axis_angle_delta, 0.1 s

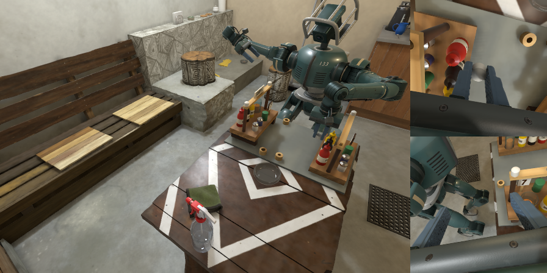R 325 -257 340, -25 79 -56, 95 30 0, 92. L 562 278 190, -1 0 -100, 18 -98 0, 21. Base. Camera 1406 485 784, -52 -58 -63, -73 68 -3

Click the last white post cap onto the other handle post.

left position: 0.3 4.1 3.3; rotation: 0.99 0.07 0.09 0.2; gripper: 0.0
base: 0.0 0.0 0.0
